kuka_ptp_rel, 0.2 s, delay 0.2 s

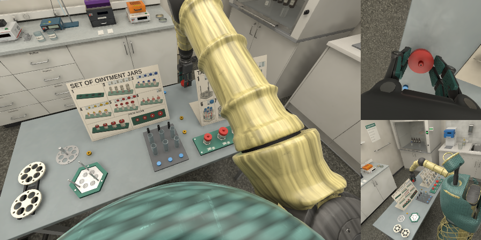R joints 113 -2 -18 70 24 -46 61, 914 -342 939, 0 -1 -100, -99 -12 0, 56. Torso joints 760. Base. Head -20 51. Camera 122 -26 1603, 59 -21 -78, -34 -94 0

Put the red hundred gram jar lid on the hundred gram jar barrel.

PTP_REL {A1 5.06, A2 1.27, A3 0.64, A4 3.84, A5 -2.78, A6 -0.66, A7 -10.96}
GRIP(46.5)
SET_torso({t1 -1.2})
